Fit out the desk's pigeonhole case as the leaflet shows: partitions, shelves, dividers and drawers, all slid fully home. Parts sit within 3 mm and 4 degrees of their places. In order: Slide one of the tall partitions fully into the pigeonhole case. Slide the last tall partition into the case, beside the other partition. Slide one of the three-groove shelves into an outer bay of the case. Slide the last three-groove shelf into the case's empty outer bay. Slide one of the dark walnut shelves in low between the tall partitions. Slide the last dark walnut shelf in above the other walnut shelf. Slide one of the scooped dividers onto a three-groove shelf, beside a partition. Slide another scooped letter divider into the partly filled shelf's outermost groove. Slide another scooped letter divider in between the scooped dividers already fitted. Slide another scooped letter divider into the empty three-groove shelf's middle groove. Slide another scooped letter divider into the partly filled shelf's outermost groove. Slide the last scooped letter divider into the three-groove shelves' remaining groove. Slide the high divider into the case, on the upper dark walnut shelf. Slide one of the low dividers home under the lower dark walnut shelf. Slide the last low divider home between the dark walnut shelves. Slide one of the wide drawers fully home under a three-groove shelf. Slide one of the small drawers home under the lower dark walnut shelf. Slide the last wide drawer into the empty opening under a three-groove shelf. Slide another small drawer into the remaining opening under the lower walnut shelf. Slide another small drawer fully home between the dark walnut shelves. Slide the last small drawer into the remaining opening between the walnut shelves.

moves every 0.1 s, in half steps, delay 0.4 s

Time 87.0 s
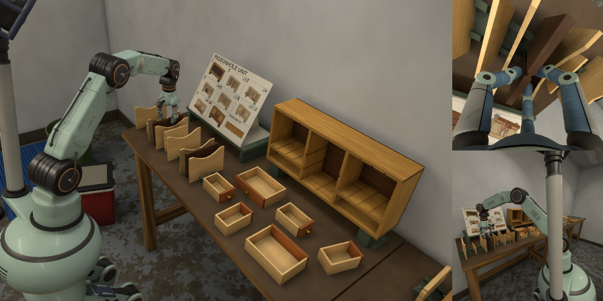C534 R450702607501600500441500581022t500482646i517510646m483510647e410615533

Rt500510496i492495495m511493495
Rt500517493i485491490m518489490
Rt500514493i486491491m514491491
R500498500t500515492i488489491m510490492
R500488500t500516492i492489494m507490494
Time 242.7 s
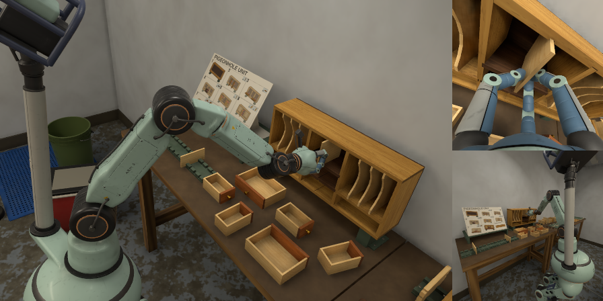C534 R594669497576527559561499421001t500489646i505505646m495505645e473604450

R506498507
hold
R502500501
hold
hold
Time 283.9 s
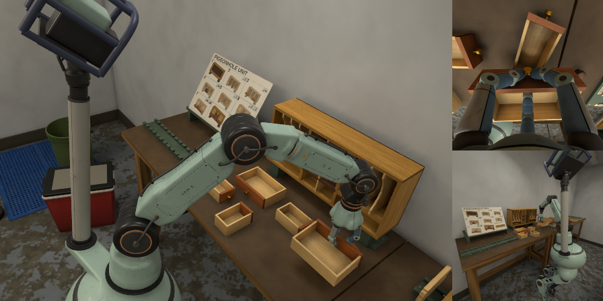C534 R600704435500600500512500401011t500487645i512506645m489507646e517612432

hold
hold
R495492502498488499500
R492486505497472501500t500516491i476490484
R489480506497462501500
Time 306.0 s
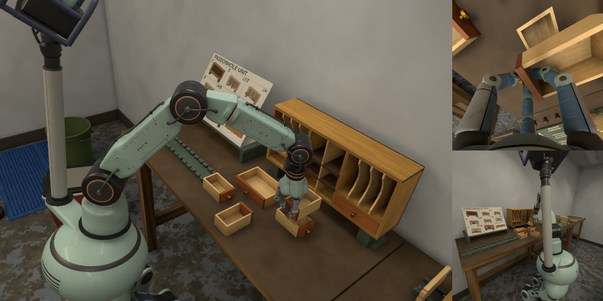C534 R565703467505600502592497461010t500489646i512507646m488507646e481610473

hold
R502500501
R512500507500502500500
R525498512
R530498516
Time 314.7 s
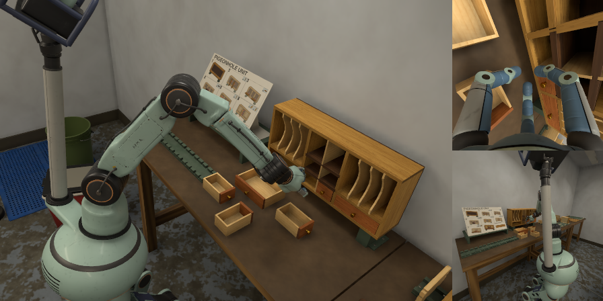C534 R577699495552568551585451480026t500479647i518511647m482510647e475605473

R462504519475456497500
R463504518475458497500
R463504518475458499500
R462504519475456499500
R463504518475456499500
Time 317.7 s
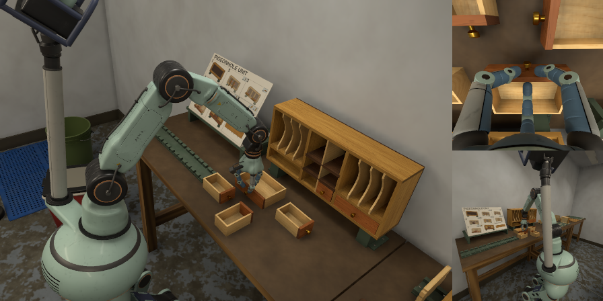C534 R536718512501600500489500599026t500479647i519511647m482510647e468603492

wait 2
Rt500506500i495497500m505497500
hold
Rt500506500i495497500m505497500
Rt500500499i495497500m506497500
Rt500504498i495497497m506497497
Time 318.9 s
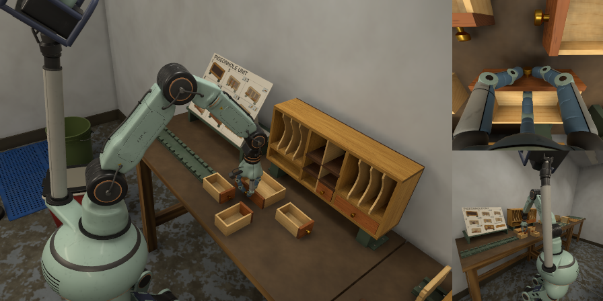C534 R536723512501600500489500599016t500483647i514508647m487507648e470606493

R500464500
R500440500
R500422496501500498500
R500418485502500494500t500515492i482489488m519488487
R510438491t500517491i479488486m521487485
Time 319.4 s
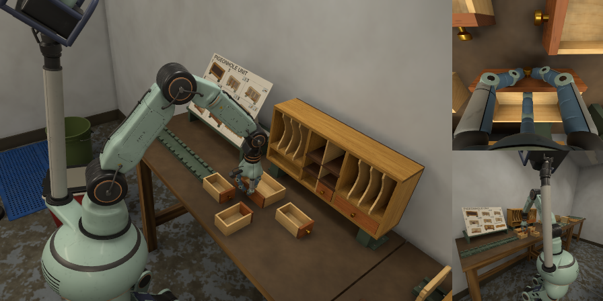C534 R536722512501600500489500599012t500486646i512507646m488507646e470605492

R528470511503500499500t500518490i477487484m523485483
R531494521
R516500513t500519490i477487484m524486483
R504500501501500498500
hold
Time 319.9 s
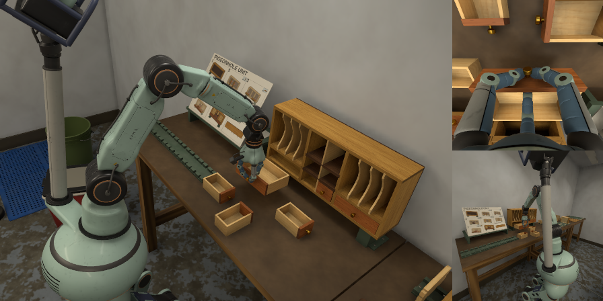C534 R537703510504600501489500599011t500487646i512507646m488507646e461598489

hold
hold
hold
hold
R502498501
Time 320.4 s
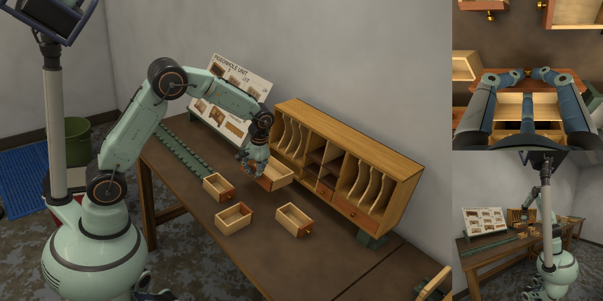C534 R541703513503600501489499599011t500487646i512507646m488507646e464600490

hold
R500500500
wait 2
R505498504501500498500
R510498508501500496500
R513498511
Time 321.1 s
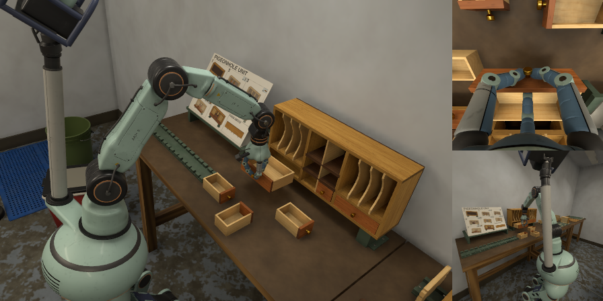C534 R541703513504600501489499599011t500488646i512507646m488507646e464600490

R513498511503500499500
R513498510503500499500
R512498507503500497500
R508498507
R505498504
hold
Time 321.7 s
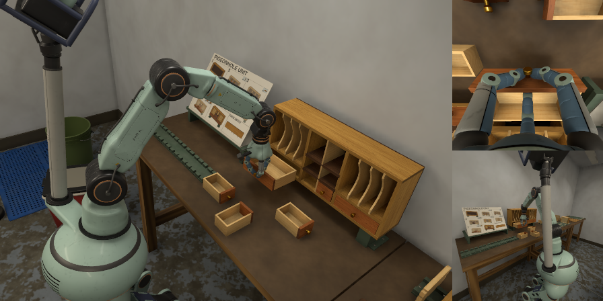C534 R543702515505600502489498599011t500488646i512507646m488507646e465601490

R502498501
hold
hold
R505500504
R512500509
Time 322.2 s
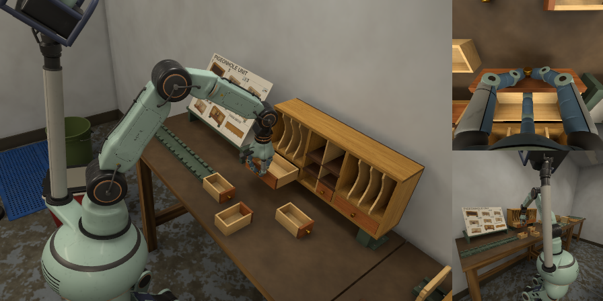C534 R546702516506600504489497599011t500488646i512507646m488507646e467602491

R513498511
R512498509
R507498505
hold
R500500500
hold
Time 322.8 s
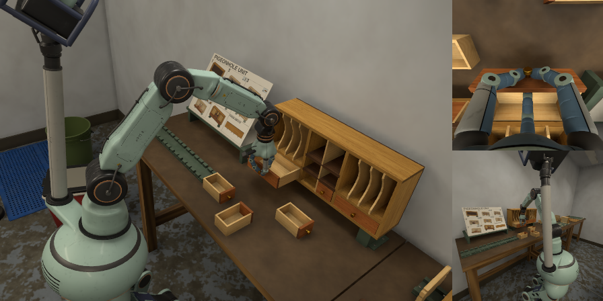C534 R548702518506600504489497599011t500488646i512507646m488507646e468604492

R503500503
R515498512
R529498520
R535500525
R532500523t500518490
R518500514t500512493i484491489m517490488
Rt500500498i496498497m504498496
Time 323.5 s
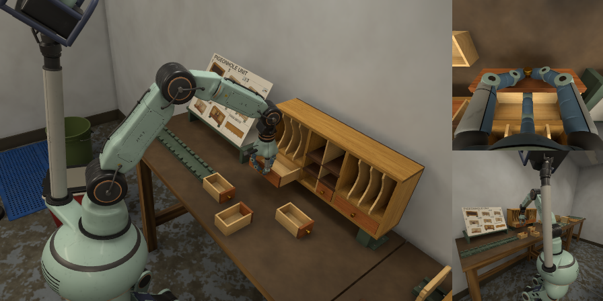C534 R550702520506600504489497599010t500488646i512507646m488507646e470605492

Rt500492501i506503501m495503500
R500498500t500491501i507504501m493504500
Rt500492501i507505501m493504501
Ri505503501m496502501
Rt500499500i502501500
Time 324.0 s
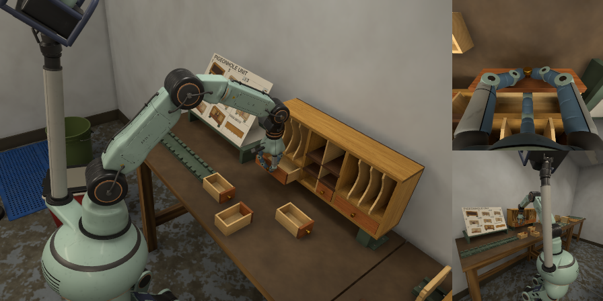C534 R556703524506600504489497599012t500487646i512507645m488507646e475610495

R500496500t500501500i499500500m501500500
R500474500m501500500
R499454497500502500500t500506500i495497500m505497500
R497458492508514497500t500510500i498499500
R496474488517526494500t500505500i501501500m504497500
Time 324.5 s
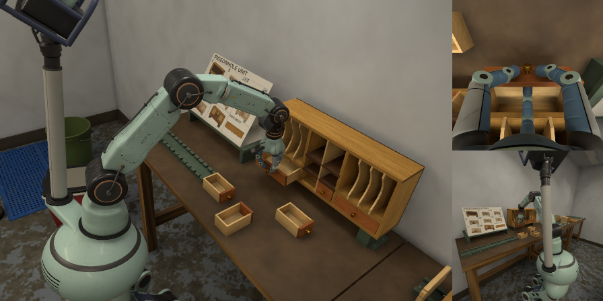C534 R556702524506600504489497599030t500477647i520511647m481511647e475610495

R496488483524534492500t500505500m505497500
R494498483525536491500t500501499i499499499m502499499
R492502482525538491500t500508496i488493495m510495494
R492502482527540491500t500502500i496498500m502499500
R494502483527540491500i498499501
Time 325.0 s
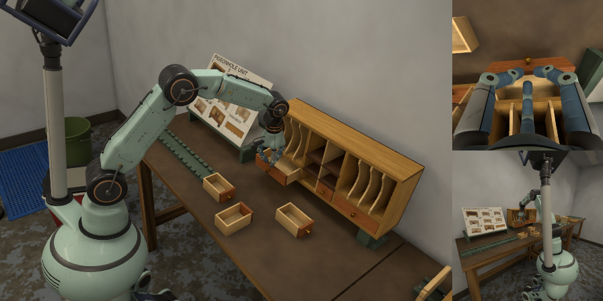C534 R556694523509599509499491600019t500485647i517510647m485509647e471605492

R494502483526538493500i500500502
R494502483524538492500t500499501i498499501
R494502483525538491500t500502499i497498499m504498498
R493502484525538491500t500509495i490494494m512493493
R494502483525536491500t500499500i499499500m499500500
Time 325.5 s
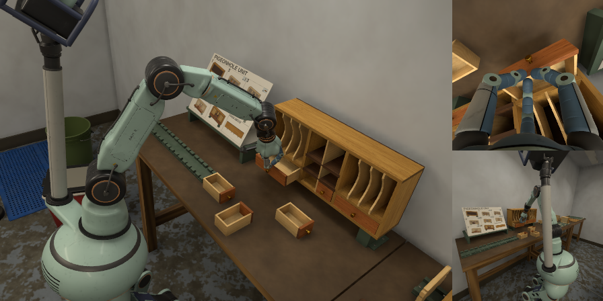C534 R554694519525593528532465588009t500489646i513508645m490506646e462598486

R495504485523534492500m496502502
R497510490519530495500t500496502
R511528504512518496500
R528542517505508498500
R544530530
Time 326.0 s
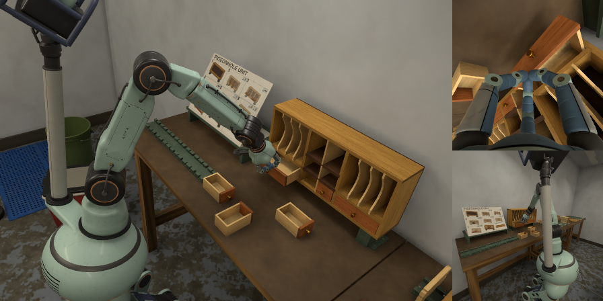C534 R553694514544581537555442560000t500492645i508505644m494504644e454593482

R552510538
R553500540
R551498540i501502501
R541498531i501503502
R526498521
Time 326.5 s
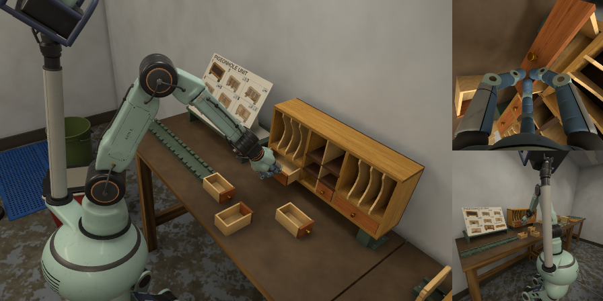C534 R559700517553576538562435545008t500488646i510505646m490506646e460596484

R518498514
R515500510
R510500506
Ri500502500
Ri500503500
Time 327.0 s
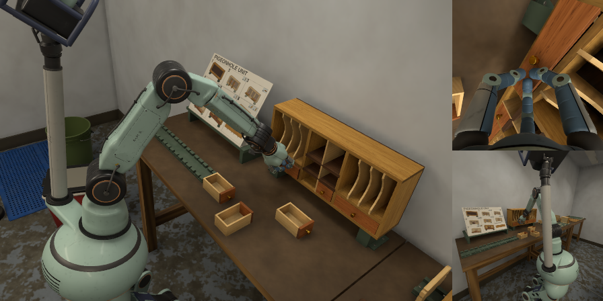C534 R570700525552576538562436545008t500488647i510506647m490506646e468602488

Ri500504500
R501500498i500505501m499503501
R487492484
R469482469499498502500t500494500i506508501m493507501
R443486458493492506500t500491500i509505500m492505500
R424496457487484512500i507502500
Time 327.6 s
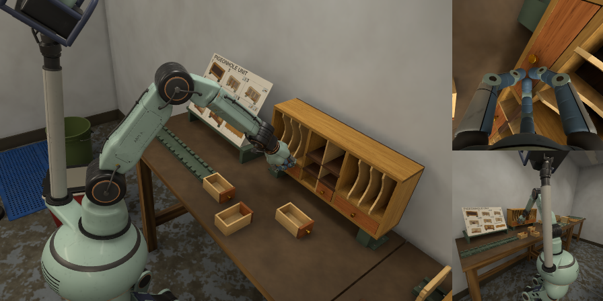C534 R572700527553576538561435545007t500488647i510504646m490504646e469603488

R413506464480476518500
R410514471474472522500
R410516473472472523500i501500500m499500500
R411516476471472525500
R413514476471474525500
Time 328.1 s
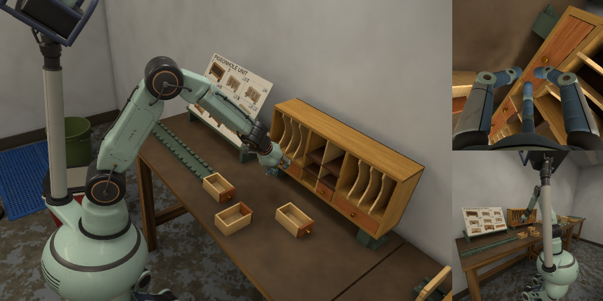C534 R561698519547580537561440552024t500480647i517511647m483511646e461597485

R414514477469476524500
R416512478469476524500
R422512480470476522500
R438508484476480518500
R453506488481486514500
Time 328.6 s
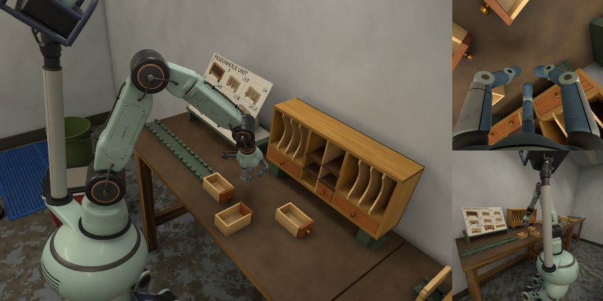C534 R536702511521595523554469578027t500479647i518511647m482511646e452593484

R475504492488494508500
hold
hold
hold
R499522502500498500500
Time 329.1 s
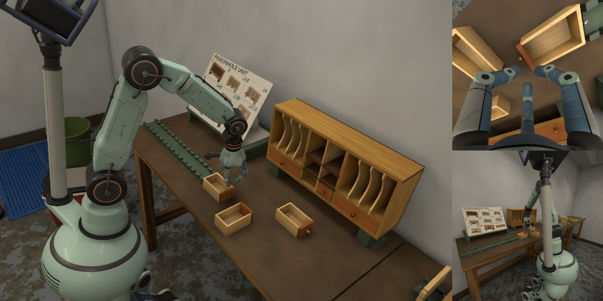C534 R517705505502600502541497591027t500479647i519511647m481511646e448591485

R499544502
R499552502
R499550502502498501500
R499542502
R500534500
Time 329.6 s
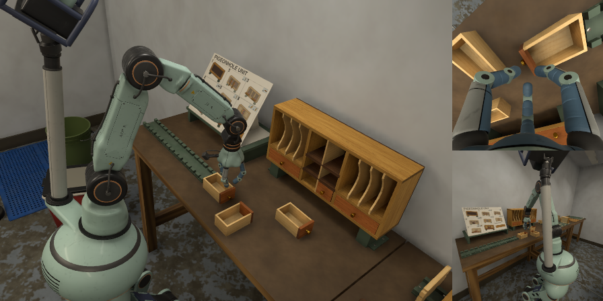C534 R516707505500600500540500592027t500479647i519511647m481511646e449592485

R500530500
R500528500
R500518500
hold
hold
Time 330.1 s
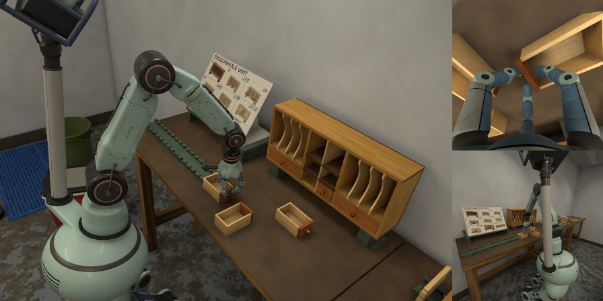C534 R516719506500600501539500592027t500479647i519511647m481511646e456595488

hold
Rt500505500i495497500m504498500
hold
Rt500505500i495497500m504498500
Rt500505500i495497500m504498500
Rt500503500i495497500m504497500
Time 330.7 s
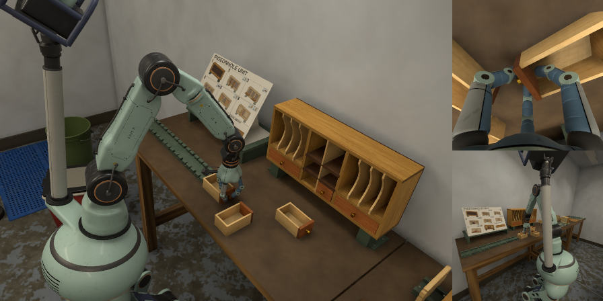C534 R516723506500600501539499592027t500479647i519511647m481511646e458597489

Rt500501499i498498498m501499499
Rt500508496i490494494m510494495
Rt500515492i482490488m518490489
Rt500519490i477487484m522488485
hold
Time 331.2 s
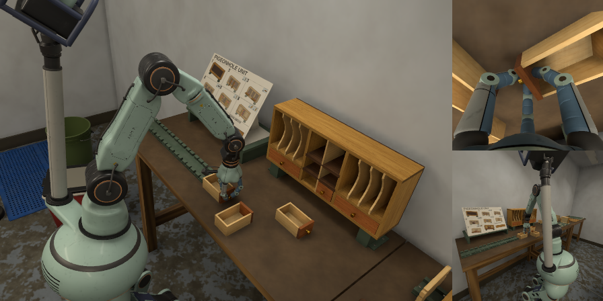C534 R516723506500600501539499592016t500484647i513508648m485509647e458597489

R500494500
R500484500i478487485m520489487
R500466500
R500444500
R506428496500506500500
R516422491500518500500
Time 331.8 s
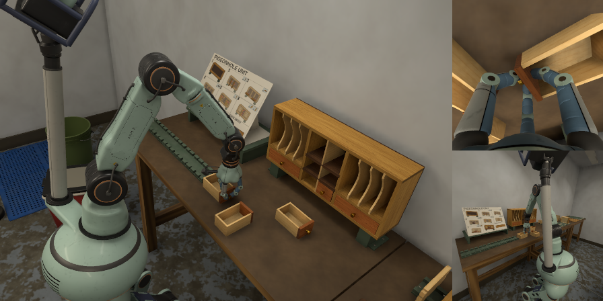C534 R516723506500600501539499592011t500487646i512507646m488507645e458597489

R527438487500530500500
R536470480500542500500
R542492476500548500500
R544500476500550500500
R542500476500550500500
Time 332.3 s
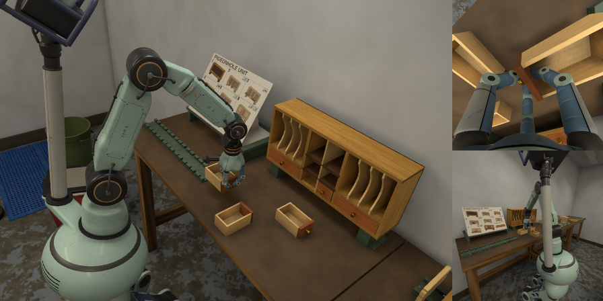C534 R517707505500600500544499590011t500487646i512507646m488507645e450592485

R542498476501550498500
R542498476503548499500
R542500476503548499500
R542500476500548500500
R542498476500548500500
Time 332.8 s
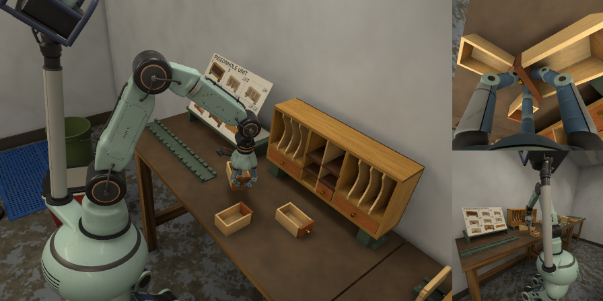C534 R528703498501600500579499562011t500487646i512507646m488507645e455594484

R541498473501548498500
R541500473501548498500
R543498474503548499500m521490487
R542498476503548497500
R542498480501546496500
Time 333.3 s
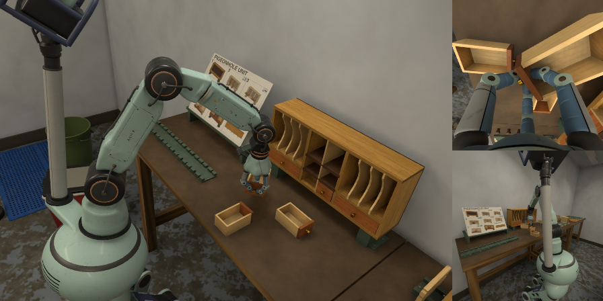C534 R540703491501600501598499519011t500487646i512507646m488507645e463598483

R546498486501542498500
R548500499503530499500
R544500515501514498500
R531498521
R515500512500500500500
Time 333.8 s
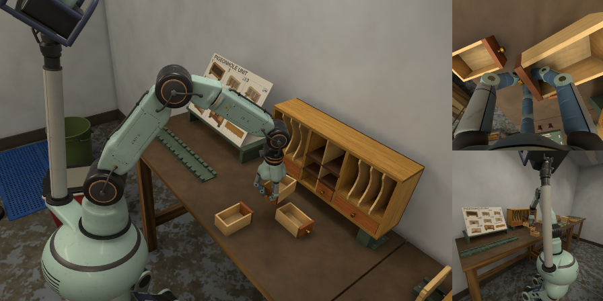C534 R551702484503600502596497474011t500487646i512507646m488507645e471602480

R503500503
R498500499501500498500
R498498499
hold
hold
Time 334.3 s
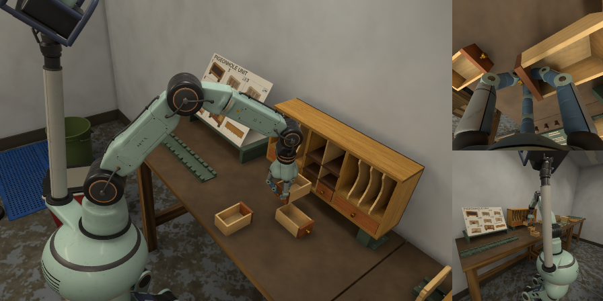C534 R561702487504600502592497460011t500487646i512507646m488507645e478608481

R505500504
R509498506
R512498509502500501500
R512498509m521491487
R510500508
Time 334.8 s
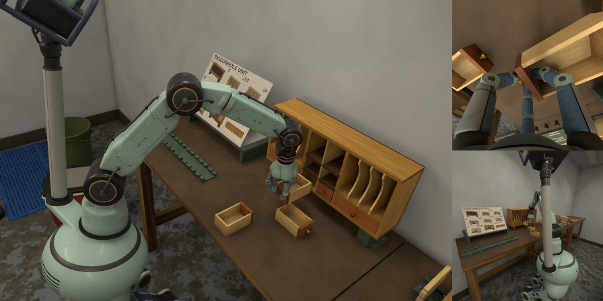C534 R561702486504600502592497460011t500487646i512507646m488507645e477608481

R509498506500498500500
R507498505
R505498504
hold
R502500501
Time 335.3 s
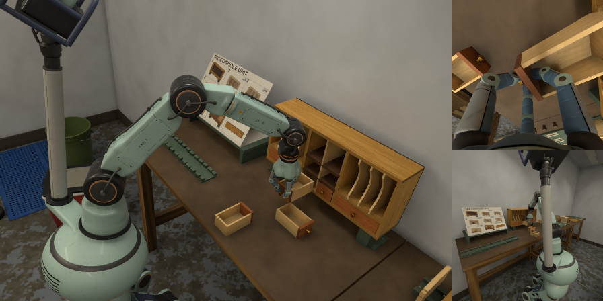C534 R564702489504600502592497460011t500487646i512507646m488507645e479610481

hold
hold
hold
hold
R502498501
